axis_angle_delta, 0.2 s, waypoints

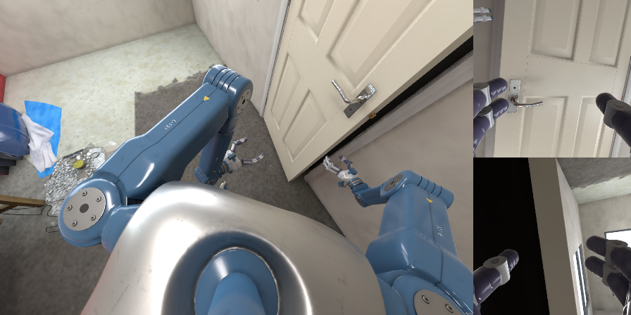R 608 -370 703, 81 48 -34, -48 87 9, 68, tips 0 -43 146, 12 42 147, -12 42 147. L 445 52 873, 81 -55 -21, 55 83 -8, 89, tips 0 54 145, 12 -53 147, -12 -53 147. Camera 135 18 1485, 37 13 -92, 31 -95 -1

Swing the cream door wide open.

right position: 0.3 0.2 0.0; rotation: -0.64 -0.77 -0.02 0.5; gripper: 6.9; thumb: 0.0 0.0 0.0; index: 0.0 0.0 0.0; middle: 0.0 0.0 0.0
left position: 0.0 0.0 0.0; thumb: 0.0 0.0 0.1; index: 0.0 0.0 0.0; middle: 0.0 0.0 0.0
